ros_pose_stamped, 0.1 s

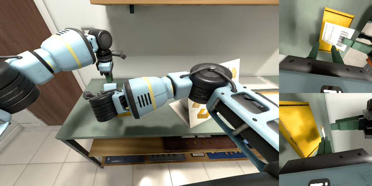R 568 69 167, 87 -1 -48, 48 -3 87, 0. L 635 97 187, 0 1 -100, -100 2 0, 40. Base. Head -7 42. Camera 194 -10 486, 74 -9 -67, -12 -99 0
right_pose: {position: {x: 0.5684, y: 0.0688, z: 0.1668}, orientation: {x: 0.622, y: 0.596, z: 0.361, w: 0.358}}
right_gripper: {position: 0.0001}
left_pose: {position: {x: 0.6346, y: 0.0973, z: 0.1868}, orientation: {x: -0.699, y: 0.715, z: 0.003, w: 0.002}}
left_gripper: {position: 0.0399}
base: {forward: 0.0000, left: 0.0000, turn_left: 0.000}
head: {pan: -0.120, tilt: 0.734}

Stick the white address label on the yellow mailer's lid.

right_pose: {position: {x: 0.5717, y: 0.0885, z: 0.1548}, orientation: {x: 0.621, y: 0.597, z: 0.362, w: 0.357}}
right_gripper: {position: 0.0003}
left_pose: {position: {x: 0.6345, y: 0.0974, z: 0.1866}, orientation: {x: -0.700, y: 0.715, z: 0.002, w: 0.002}}
base: {forward: 0.0000, left: -0.0001, turn_left: 0.000}
